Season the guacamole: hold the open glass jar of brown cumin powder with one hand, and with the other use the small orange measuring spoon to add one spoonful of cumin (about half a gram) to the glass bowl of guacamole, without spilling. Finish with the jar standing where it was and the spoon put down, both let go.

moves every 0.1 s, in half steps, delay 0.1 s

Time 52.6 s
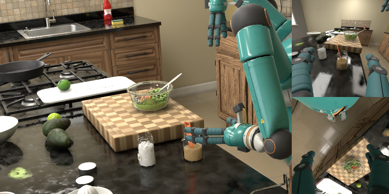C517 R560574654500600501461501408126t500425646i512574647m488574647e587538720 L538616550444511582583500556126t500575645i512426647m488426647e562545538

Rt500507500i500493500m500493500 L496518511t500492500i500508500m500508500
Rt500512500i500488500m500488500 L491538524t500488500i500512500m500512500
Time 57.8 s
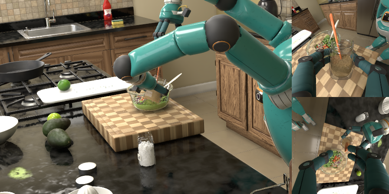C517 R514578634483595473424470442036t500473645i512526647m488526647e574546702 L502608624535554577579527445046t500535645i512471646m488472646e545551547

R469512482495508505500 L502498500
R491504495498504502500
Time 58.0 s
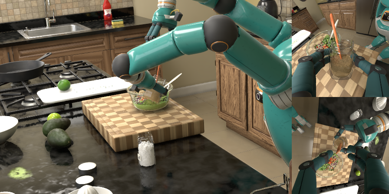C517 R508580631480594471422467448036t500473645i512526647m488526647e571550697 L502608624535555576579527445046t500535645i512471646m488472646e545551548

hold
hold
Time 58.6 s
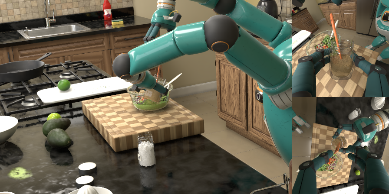C517 R508579631479593471421466448036t500473645i512526647m488526647e571549697 L502608624535554576579527445046t500535645i512471646m488472646e545551548

hold
hold
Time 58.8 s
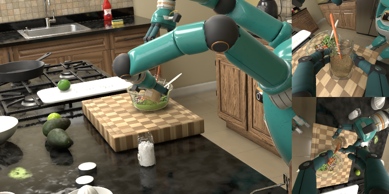C517 R508579631479593471421466448036t500473645i512526647m488526647e571549697 L502608624535554576579527445046t500535645i512471646m488472646e545551548

hold
hold
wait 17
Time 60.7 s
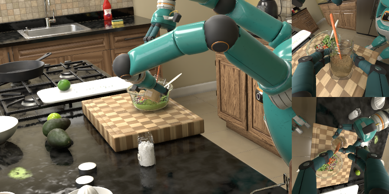C517 R508579631480593471421466448036t500473645i512526647m488526647e571549697 L502608624535554576579527445046t500535645i512471646m488472646e545551548

hold
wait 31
R504512501496504501500t500505500i500495500m500495500
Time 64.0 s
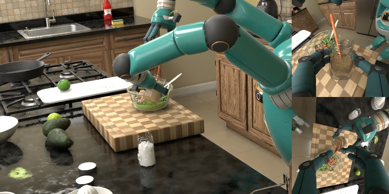C517 R508579631480593471421466448036t500473645i512526647m488526647e571549697 L502608624535554576579527445046t500535645i512471646m488472646e545551548

R507526503494510503500
R505536503494514503500i500495500m500495500
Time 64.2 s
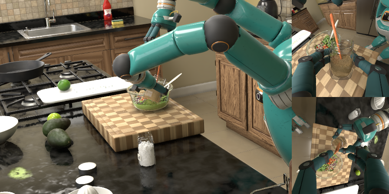C517 R508580631479593470421466449034t500474645i512525647m488525647e571550698 L502608624535554576579527445046t500535645i512471646m488472646e545551548

R500540500494512501500t500505500i500495500m500495500
R497536494496506501500i500495500m500495500
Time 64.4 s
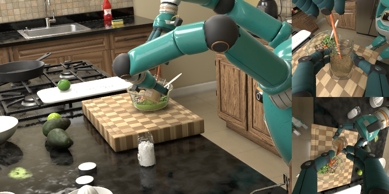C517 R509584631476592469419464454027t500477645i512522647m488522647e571550703 L502608625535554576579527445046t500535645i512471646m488472646e545551548

R495526495t500505500i500495500m500495500
R497514496t500505500i500495500m500495500
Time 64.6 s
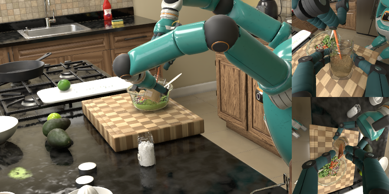C517 R508588631475592468418463457022t500480645i512519647m488519647e571552705 L502608624535554576579527445046t500535645i512471646m488472646e545551548

R500504498t500505500i500495500m500495500
Rt500505500i500495500m500495500
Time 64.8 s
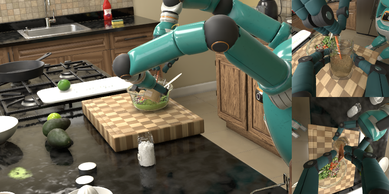C517 R508590630475591468418463457016t500483645i512516647m488516647e570552705 L502608624535554576579527445046t500535645i512471646m488472646e545551548

Rt500505500i500495500m500495500
Rt500505500i500495500m500495500
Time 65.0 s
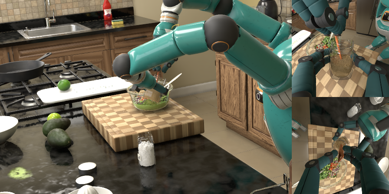C517 R508590630475591468418463457010t500486645i512513647m488513647e570552704 L502608624535554576579527445046t500535645i512471646m488472646e545551548

Rt500505500i500495500m500495500
Rt500505500i500495500m500495500
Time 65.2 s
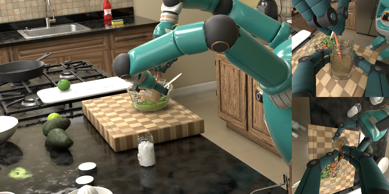C517 R508590630475591468418463457004t500489645i512510647m488510647e570552704 L502608624535554576579527445046t500535645i512471646m488472646e545551548

Rt500503500i500497500m500497500
Rt500508496i500493497m500493497
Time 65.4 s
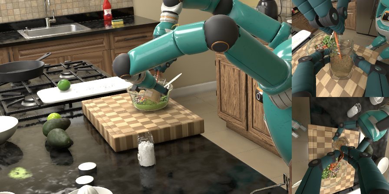C517 R508590630475591468418463457000t500492645i512508647m488508647e570552704 L502608624535554576579527445046t500535645i512471646m488472646e545551548

Rt500519489i500484492m500484492
Rt500528481i500477487m500476486
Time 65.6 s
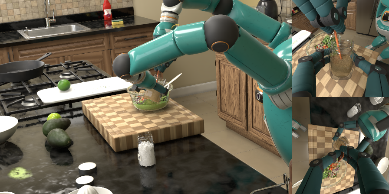C517 R508590630475591468418463457000t500494645i512505646m488506647e570552704 L502608624535554576579527445046t500535645i512471646m488472646e545551548

Rt500528481i500478487m500475486
Rt500526482
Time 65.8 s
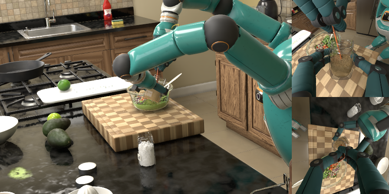C517 R508590630475591468418463457000t500498643i512501644m488504645e570552704 L502608624535554576579527445046t500535645i512471646m488472646e545551548

R500500500500502500500
R504500501498510502500t500525482
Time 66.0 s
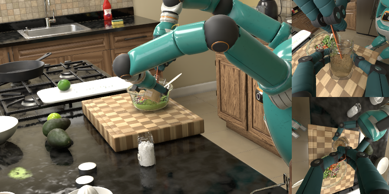C517 R508590630475591468418463457000t500498643i512500644m488504645e570552704 L502608624535554576579527445046t500535645i512471646m488472646e545551548

R508500501497518507500e517480516
R510500500495524509500e522472515
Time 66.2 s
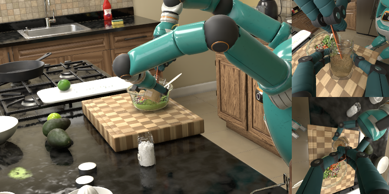C517 R508590630473591469417462460000t500498643i512500644m488504645e570552705 L502608624535554576579527445046t500535645i512471646m488472646e545551548

R512500502495530509500
R510500500495534505500
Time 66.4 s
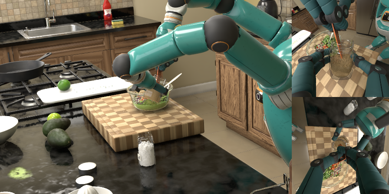C517 R509590631467590470415458468000t500498643i512500644m488504645e573549707 L502608625535554576579527445046t500535645i512471646m488472646e545552548

R508500499492534501500
R506502499490534498500
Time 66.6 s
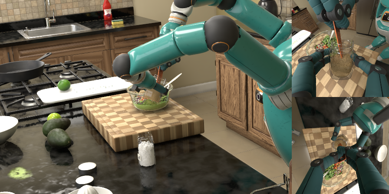C517 R510590631461588473413456480000t500498643i512500644m488504646e575546708 L502608624535554576579527445046t500535645i512471646m488472646e545552548

R504500499487534496500
R504500499487534494500
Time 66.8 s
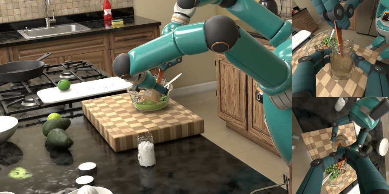C517 R511590631459587474411456493000t500498643i512500644m488504646e577544707 L502608624535554576579527445046t500535645i512471646m488472646e545552548

R504500497489534492500e497502496
R504500497489534492500
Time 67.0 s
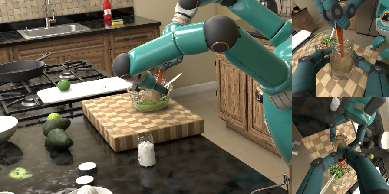C517 R511590631457587476410457507000t500498643i512500644m488504646e577543707 L502608624535554576579527445046t500535645i512471646m488472646e545552548

R502502498487534494500
R502502498487532494500e499500496
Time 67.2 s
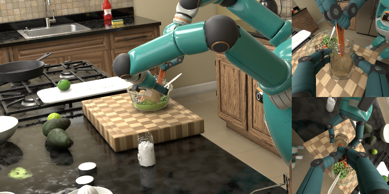C517 R511590630457587477410461520000t500498643i512500644m488504646e577543706 L502608624535554576579527445046t500535645i512471646m488472646e545552548

R504500497489532494500e493508497
R502500498489534494500
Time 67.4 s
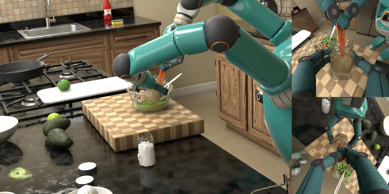C517 R511590630456587478413464533000t500498643i512500644m488504646e577543706 L502608624535554576579527445046t500535645i512471646m488472646e545552548

R501500496487534494500
R503500495487534494500e499500492
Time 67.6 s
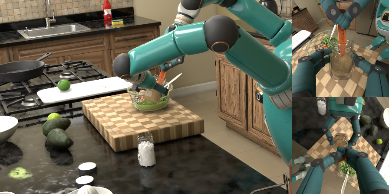C517 R512590630455587480417468545000t500498643i512500644m488504646e576544705 L502608625535554576579527445046t500535645i512471646m488472646e545552548

R504500497487532494500e491508495
R502496500489532494500
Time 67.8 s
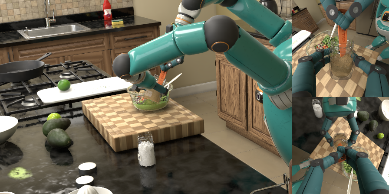C517 R512590629455587482423472557000t500498643i512500644m488504646e576543704 L502608624535554576579527445046t500535645i512471646m488472646e545552548

R504492499489528494500
R508480501
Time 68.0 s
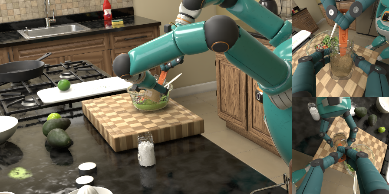C517 R512590630455588483430477567000t500498643i512500644m488504646e576544704 L502608625535554576579527445046t500535645i512471646m488472646e545551548

R511470504500502500500
R511466506502496502500e505494503
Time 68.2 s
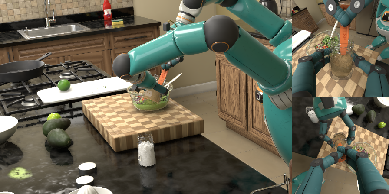C517 R513588630455588484434480572000t500498643i512500644m488504646e577543704 L502608624535554576579527445046t500535645i512471646m488472646e545552548

R511468506504496501500e499502506
R509472507504496501500
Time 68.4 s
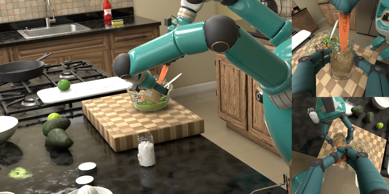C517 R514585630455588484433479571000t500498643i512500644m488504646e577542704 L502608624535554576579527445046t500535645i512471646m488472646e545552548

R507478505502496502500
R502486502
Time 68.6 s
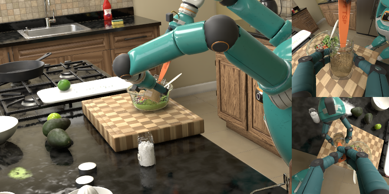C517 R515581631455588485432477570000t500498643i512500644m488504646e577542705 L502608624535554576579527445046t500535645i512471646m488472646e545551548

hold
R500500500
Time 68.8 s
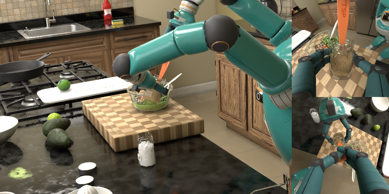C517 R516580631454588484432477569000t500498642i512500644m488504646e578542705 L502608624535554576579527445046t500535645i512471646m488472646e545551548

hold
hold
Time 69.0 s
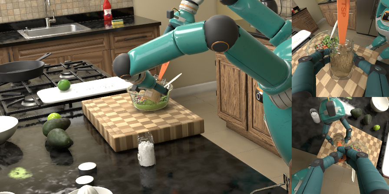C517 R516580631454588485432477569000t500498643i512500644m488504646e578542705 L502608624535554576579527445046t500535645i512471646m488472646e545551548

hold
hold
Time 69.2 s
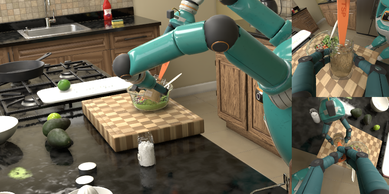C517 R516580631454588485432477569000t500498642i512500644m488504646e578542705 L502608624535554576579527445046t500535645i512471646m488472646e545551548

hold
hold
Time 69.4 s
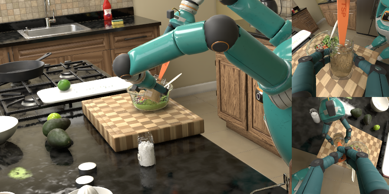C517 R516580631454588485432477569000t500498643i512500644m488504646e578542705 L502608624535554576579527445046t500535645i512471646m488472646e545551548

hold
hold
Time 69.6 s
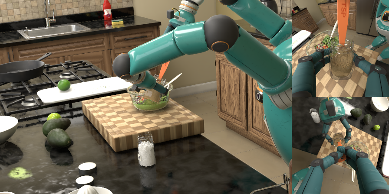C517 R516580631454588485432477569000t500498642i512500644m488504646e578542705 L502608624535554576579527445046t500535645i512471646m488472646e545551548

hold
hold
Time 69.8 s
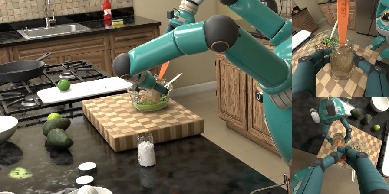C517 R516580631454588485432477569000t500498642i512500644m488504646e578542705 L502608624535554576579527445046t500535645i512471646m488472646e545551548

hold
R500500500504494501500
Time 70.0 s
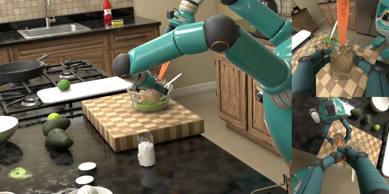C517 R516580631454588484432477569000t500498643i512500644m488504646e578542705 L502608624535554576579527445046t500535645i512471646m488472646e545551548

R500502498507486503500
R500502498511480506500
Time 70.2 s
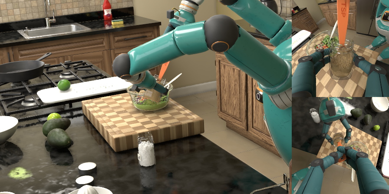C517 R516580631454588485431476568000t500498643i512500644m488504646e578542705 L502608624535554576579527445046t500535645i512471646m488472646e545551548

R498502500513478508500
R500500500511480506500
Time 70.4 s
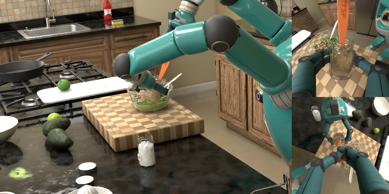C517 R515580631453587485427472562000t500498642i512500644m488504646e577542705 L502608624535554576579527445046t500535645i512471646m488472646e545551548

R500500500509484505500
hold
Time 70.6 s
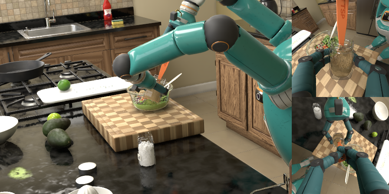C517 R515580631452587485422467553000t500498642i512500644m488504646e577543705 L502608624535554576579527445046t500535645i512471646m488472646e545551548

hold
hold
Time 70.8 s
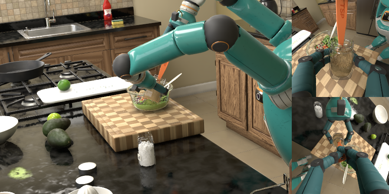C517 R515580631452586485421465551000t500498642i512500644m488504646e577543705 L502608624535554576579527445046t500535645i512471646m488472646e545551548

hold
R500500500495506497500
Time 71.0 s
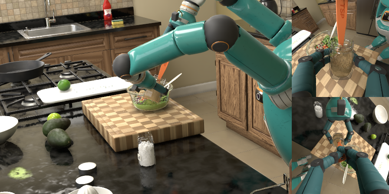C517 R515580631452586485421465551000t500498642i512500644m488504646e577543705 L502608624535554576579527445046t500535645i512471646m488472646e545551548

R500500502491514495500
R500498502489522494500
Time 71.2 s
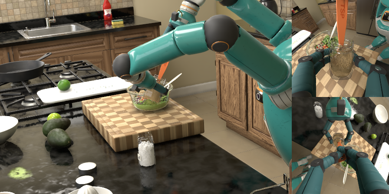C517 R515580631453587485423468554000t500498642i512500644m488504646e577543705 L502608624535554576579527445046t500535645i512471646m488472646e545551548

R500498502487526492500
R500498502484528490500
